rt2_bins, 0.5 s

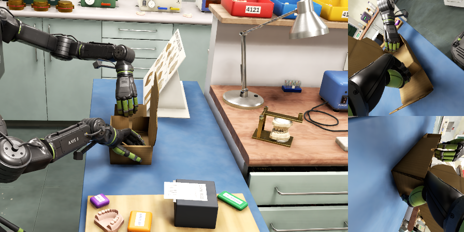R 551 -115 24, 77 -11 -63, 3 99 -13, 5, tips 12 35 123, 21 56 124, 3 54 125, -12 52 121, -28 55 109. L 508 116 73, 10 0 -99, 5 100 0, 0, tips 14 -42 123, 21 -52 125, 4 -50 125, -12 -50 121, -27 -54 109. Base. Camera 456 -1359 778, 15 89 -43, 99 -13 8

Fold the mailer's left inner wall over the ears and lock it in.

0 128 128 128 128 128 128 255 128 128 128 128 128 128 128 128 128 128 128 128 128 128 128 127 125 128 128 128 128 255 128 128 128 128 128 128 128 128 128 128 128 128 128 128 128 128 128 128
